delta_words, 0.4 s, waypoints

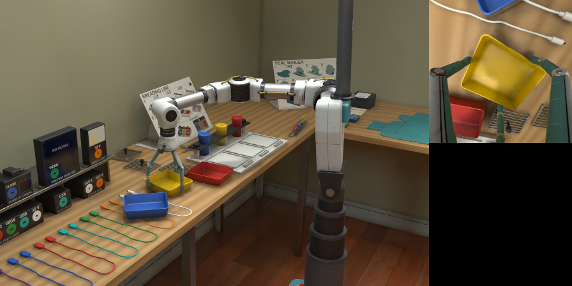R -181 913 1959, 0 100 0, -71 0 70, 146, tips 0 -79 200, 69 39 200, -70 40 200. Base. Camera 1794, 0 35 93, 100 0 0

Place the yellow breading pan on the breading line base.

R right 2 up 32 away 2 tipaway 0 close 15t500508501i486493502m514493503 B500500500
